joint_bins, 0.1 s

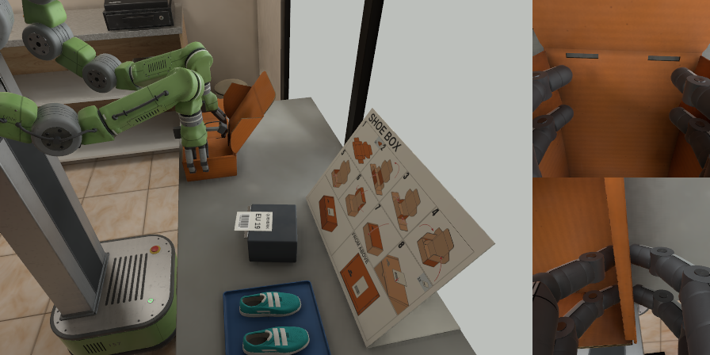R joints -15 -33 73 64 132 131 -118, 421 -105 48, 1 0 -100, -8 -100 0, 3, tips 18 -7 145, 18 11 146, -18 15 144, -18 -5 145. L joints -17 -19 60 65 130 135 -33, 450 85 43, 0 -1 -100, 100 0 0, 78, tips 19 47 147, 18 -47 147, -18 -50 146, -18 51 146. Torso joints 720. Base. Camera 483 -938 658, 12 77 -63, 98 -18 -2

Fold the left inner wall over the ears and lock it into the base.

128 128 128 128 128 128 128 0 128 128 128 128 128 128 128 128 128 128 128 128 127 129 128 128 128 128 128 175 128 130 128 128 127 128 128 127 128 128 129 128 128 128 128 128
